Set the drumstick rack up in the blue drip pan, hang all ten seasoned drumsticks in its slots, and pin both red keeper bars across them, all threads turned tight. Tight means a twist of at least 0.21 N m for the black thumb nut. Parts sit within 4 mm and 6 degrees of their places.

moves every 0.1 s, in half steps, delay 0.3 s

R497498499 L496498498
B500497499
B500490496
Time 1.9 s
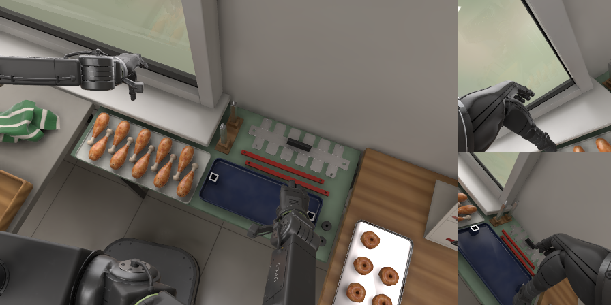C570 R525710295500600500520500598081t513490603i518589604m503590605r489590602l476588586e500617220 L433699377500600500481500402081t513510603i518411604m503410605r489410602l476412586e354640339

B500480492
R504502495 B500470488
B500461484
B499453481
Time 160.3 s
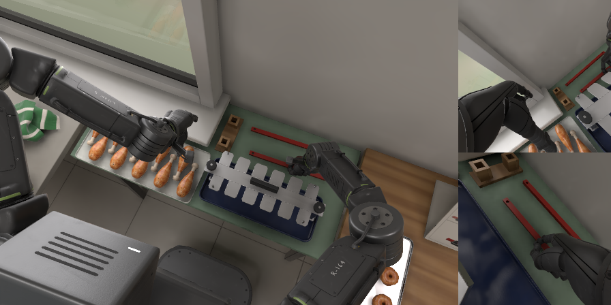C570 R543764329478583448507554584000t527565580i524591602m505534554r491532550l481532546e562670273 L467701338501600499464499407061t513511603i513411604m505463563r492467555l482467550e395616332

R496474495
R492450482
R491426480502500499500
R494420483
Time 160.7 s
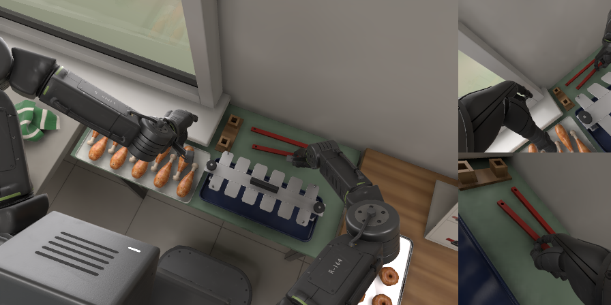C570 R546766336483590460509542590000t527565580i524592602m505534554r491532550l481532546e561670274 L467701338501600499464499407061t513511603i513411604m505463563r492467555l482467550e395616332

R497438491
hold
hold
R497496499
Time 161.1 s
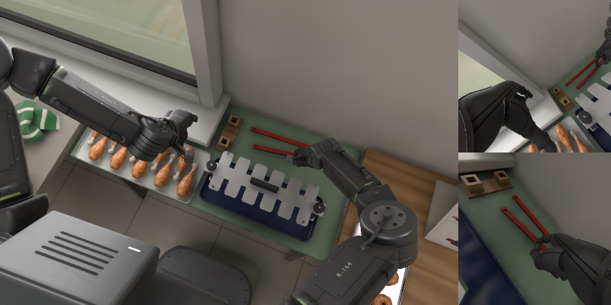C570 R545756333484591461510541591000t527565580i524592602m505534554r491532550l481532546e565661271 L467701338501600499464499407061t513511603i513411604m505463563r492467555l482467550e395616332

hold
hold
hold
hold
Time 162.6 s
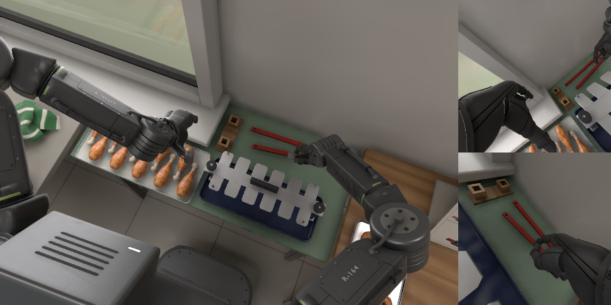C570 R545749333484591462508540591000t527565580i524592602m505534554r491532550l481532546e567658270 L467702338500600499461499408054t513507604i513418605m505463563r492467555l482467550e395617333

R539382466521462499500e545458413 L498552501497548505500t500491499i500505500e459580510
R549402437522460501500e546472392 L498552501497548505500t500490500i500505500e460578505
R555422412522462501500 L497552499499548504500t500490500i500504500e469562502
R557438394520462502500 L497552499499548504500t500496500i500508499m500500499e484546501
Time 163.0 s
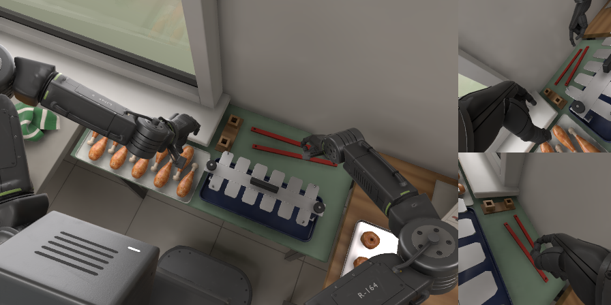C570 R550730333491595470490529595000t527565580i524592602m505534554r491532550l481532546e573649261 L467709338497600498440496420032t513494605i513435606m505463563r492467555l482467550e389628335

R559448385519464500500 L498552501499550504500t500501500i500502500m500501500e490538501
R560454383519464500500 L498552501497550505500t500500499i500501500m500501500e494536502
R561458380519466500500 L496552501497548505500t501490498i501508498m500500499r500500499l501500499e494536502
R560458383519466500500 L496550501497548505500t500498500i500499500m500499500r500499500l501500500e503530503
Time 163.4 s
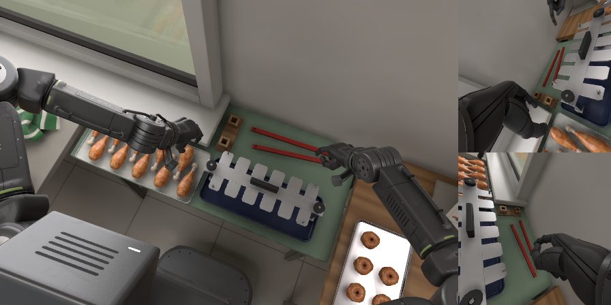C570 R558719322496598480472518594000t527565580i524592602m505534554r491532550l481532546e581645240 L466717339493600498422493437020t513484605i513440605m505463562r492467555l482467550e384639336

R558460384517466501500 L496550501499548504500t500499501e508530504
R555464393515468501500 L498550501499548504500r500500501e510532505
R545468409513472502500 L497552499497548505500e515532506
R530478439509482501500 L498552501497548505500e519530506
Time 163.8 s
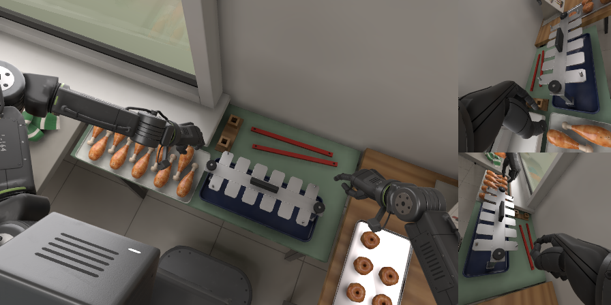C570 R568711303499600491454508588000t527565580i524592602m505534554r491532550l481532546e583647215 L466726339489599499408490462013t513480604i513445604m505464561r492466555l482467550e383645336

R515488468 L498552501497550505500e523528507
L498552501499550504500e525532506
L496552501499550504500e525538504
L496556499499548504500e527540504
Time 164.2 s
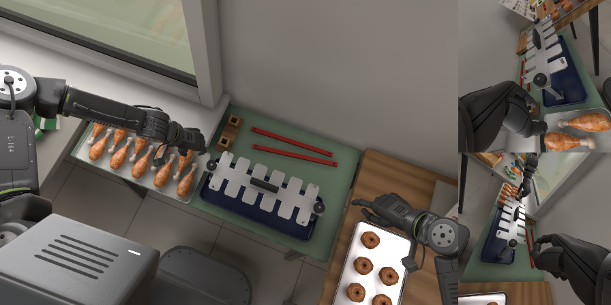C570 R577706287500600501440499580000t527565580i524592602m505534554r491532550l481532546e579650199 L466736339486599501401486492018t513482605i513440605m505463562r492466556l483467550e385650337

L496560499499548504500e533542504
L497570499499542504500
L497574499499534503500
L497556499
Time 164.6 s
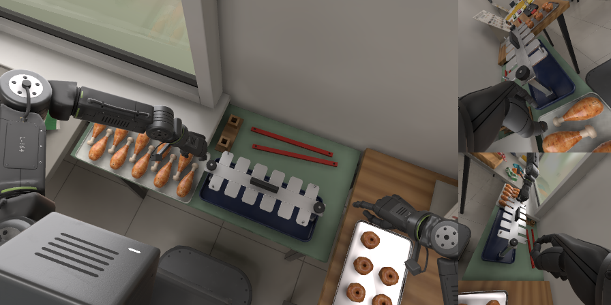C570 R577706286500600500439500579000t527565580i524592602m505534554r491532550l481532546e578651198 L466745340483599505404483520018t513482605i513440605m505463562r492466556l483467550e389655338

L497530499500510500500
hold
hold
L497500499
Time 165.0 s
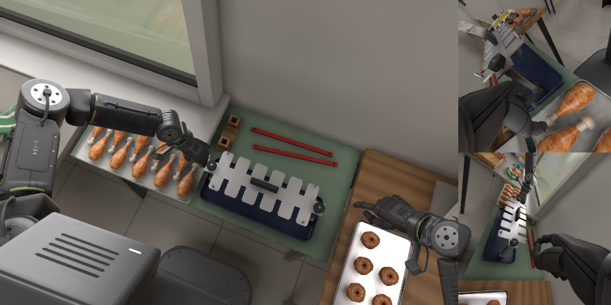C570 R577706286500600500439500579000t527565580i524592602m505534554r491532550l481532546e578651198 L466756340483598507409482538018t513482605i513440605m505463562r492466556l483467550e394664338

hold
hold
hold
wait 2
R496498499
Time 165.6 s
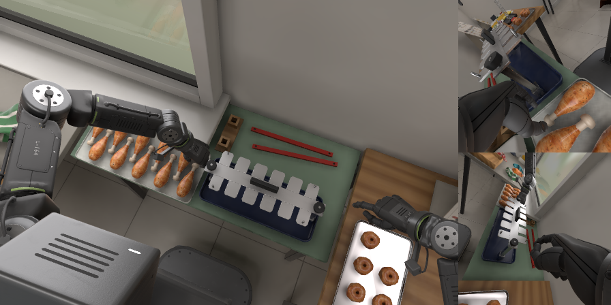C570 R577706286500600500439500579000t527565580i524592602m505534554r491532550l481532546e578651198 L466757340483598507409481538018t513482605i513440605m505463562r492466556l483467550e395665338

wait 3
R497498499
Rt500495507i499500501m500499504
Rt498477520i498499501m500500519r500500501
Rt491446526i497497502m500522544r500500502l501500501
Rt489437518i497497502m500550546r500501504
Rt488448504m501549529l501501503
Rt492470496m501537507
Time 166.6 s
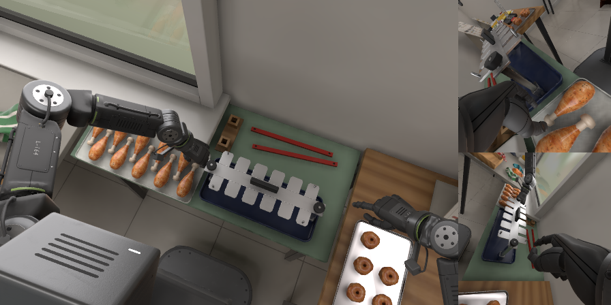C570 R577706286500600500439500579000t526552593i523592603m505532566r491532550l481532546e578651198 L466757340483598507409481538018t513482605i513440605m505463562r492466556l483467550e395665338

Rr500500501
Rm500508500r500500501l500500501
Rm500503500l500500501
Rr500501501
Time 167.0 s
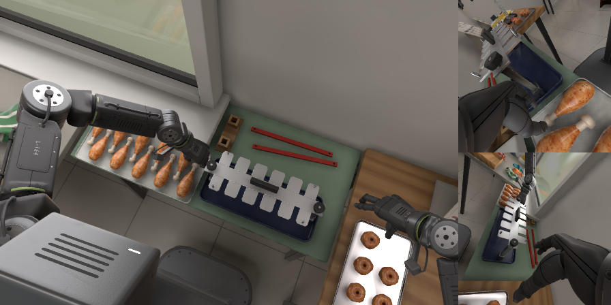C570 R577706286500600500439500579078t514494605i520589605m505582606r491533553l482532549e578651198 L466757340483598507409481538018t513482605i513440605m505463562r492466556l483467550e395665338

hold
Rr500501501
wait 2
L497520499
L497540499501500502500
L497552499
L497550499
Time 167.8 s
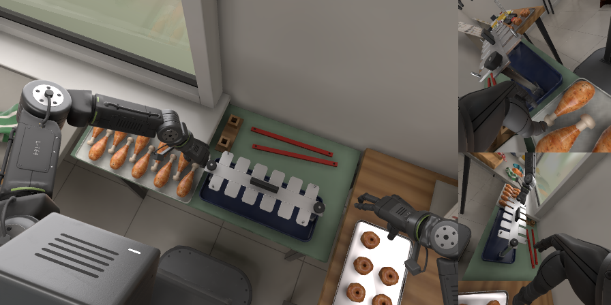C570 R577706286500600500439500579081t513489603i520588605m505590605r491534555l482533550e578651198 L466757340483598507409481538018t513482605i513440605m505463562r492466556l483467550e395665338

L497542499
L497534499
L497522499
hold
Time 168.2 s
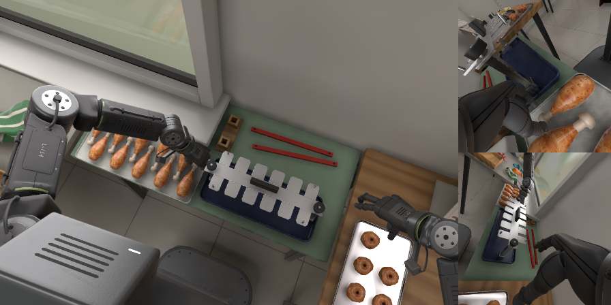C570 R577706286500600500439500579081t513489603i520588605m505590605r491534555l482533550e578651198 L465764340482598507410481538018t513482605i513440605m505463562r492466556l483467550e397670337

hold
Li499497501
Li499496501
hold
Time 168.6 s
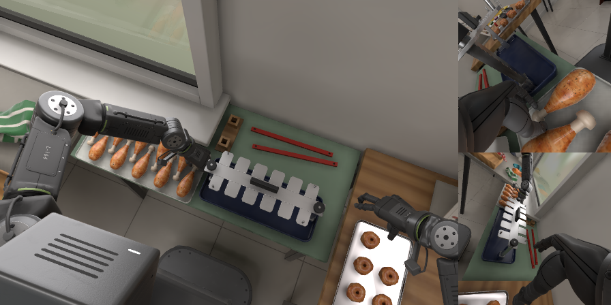C570 R577705286500600500439500579081t513489603i520588605m505590605r491534555l482533550e578651198 L465768340482598507410481538017t513482605i513442605m505463562r492466556l483467550e398673336

Lt499500499i499495500
Lt500494500i500504500
hold
Li500504500
Lt499500500i500503500
Lt500495499i500504499r500500499
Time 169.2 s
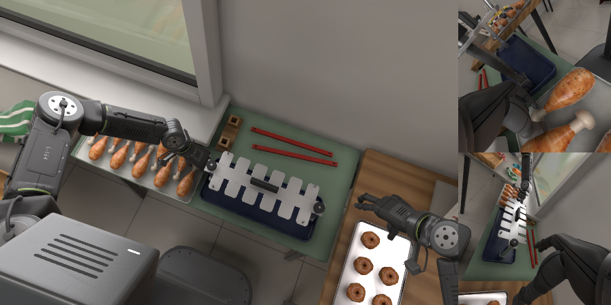C570 R577706286500600500439500579081t513489603i520588605m505590605r491534555l482533550e578651198 L465769340482598507410481538015t513481604i513442605m505463562r492466556l483467550e398673336

Lt501491498i501508498m500500497r500500497l500500498
Li501507498
Lt501491498i501508498l500500498
Lm500500497r500500498l500500498
Lr500500498
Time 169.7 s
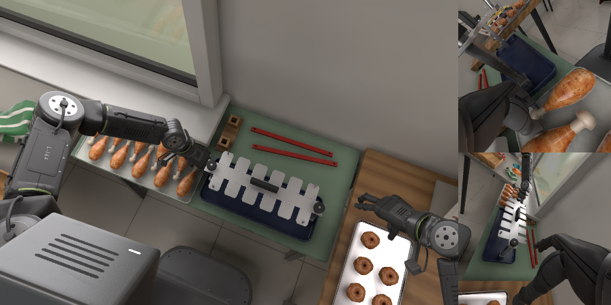C570 R577706286500600500439500579081t513489603i520588605m505590605r491534555l482533550e578651198 L465769340482598507410481538011t513478605i513445605m505463562r492466555l483467550e398673336

Lm500500497r500500498l501500498
hold
Lm500500498r500499498l500499498
hold
